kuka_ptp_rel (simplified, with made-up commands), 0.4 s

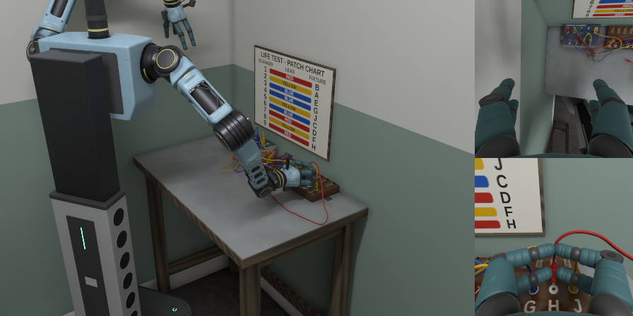R joints -36 55 -15 80 -81 -60 -115, 345 -610 95, 80 -59 -2, -59 -80 0, 0, tips 19 -5 109, 19 8 109, -19 10 109, -19 -10 109. L joints 155 -6 -126 81 -32 71 -64, 446 -62 500, 29 2 -96, -52 -84 -17, 112, tips 19 66 131, 19 -66 131, -19 -66 131, -19 66 131. Torso joints 796. Base. Camera -1132 -926 853, 84 34 -43, 37 -93 -2

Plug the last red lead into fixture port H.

R: PTP_REL {A1 -0.10, A2 0.07, A3 0.04, A4 0.04, A5 0.05, A6 -0.01, A7 0.04}
R: GRIP(0.1)
L: PTP_REL {A1 -0.07, A2 -0.07, A3 -0.01, A4 -0.12, A5 0.00, A6 0.04, A7 -0.02}
